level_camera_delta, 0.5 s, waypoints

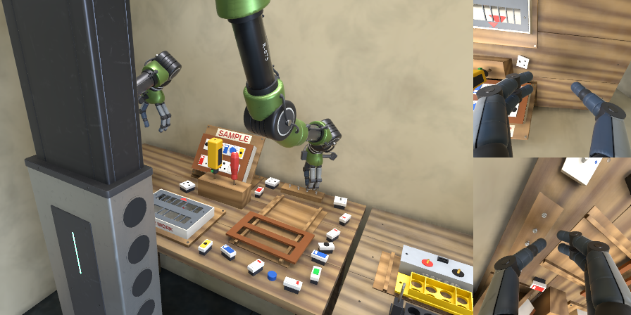R 290 605 1114, -1 100 -3, 18 -2 -98, 16, tips 0 -18 146, 12 16 147, -12 16 147. L -287 425 1199, 0 100 0, -87 0 49, 60, tips 0 39 146, 12 -38 147, -12 -38 147. Base. Camera 676, 1 41 91, 100 -3 0

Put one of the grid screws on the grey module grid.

R529514516499514498499t500500500i500500499m500500500 L500500500500500500501t500500500i500500500m500500500 B500500500
